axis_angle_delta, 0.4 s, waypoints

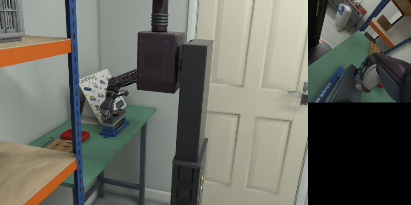R 393 -285 93, 1 1 -100, 4 100 1, 6, tips 14 27 90, 15 55 91, 5 36 61, -9 34 54, -18 33 49. Base. Camera -247 1107 663, 25 -92 -30, -96 -28 4

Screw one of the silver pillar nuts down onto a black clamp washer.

position: 0.1 0.1 0.0; rotation: -0.04 0.00 1.00 11.5; gripper: 0.2; thumb: 0.1 0.2 -0.2; index: 0.1 -0.5 -0.2; middle: 0.0 0.0 0.0; ring: 0.0 0.0 0.0; little: 0.0 0.0 -0.1
base: 0.0 0.0 0.0
